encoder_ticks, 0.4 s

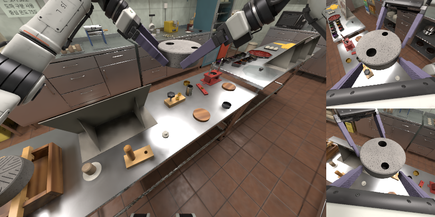R joints 92 45 -59 96 -86 78 3, 562 -115 399, 44 55 -71, 78 -63 -1, 128. L joints 94 17 -54 55 -77 89 -41, 597 4 399, 7 -71 -70, -99 -10 0, 128. Torso joints 336. Base. Head 0 45. Camera 154 -1 547, 71 0 -71, 0 -100 0
3099,2558,1381,3145,1073,2931,2077,128,3114,2241,1429,2677,1174,3060,1580,128,336,0,0,2048,2049,2558

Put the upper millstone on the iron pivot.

3092,2550,1389,3156,1075,2899,2064,125,3108,2236,1441,2694,1194,3049,1570,125,337,0,0,2144,2049,2558
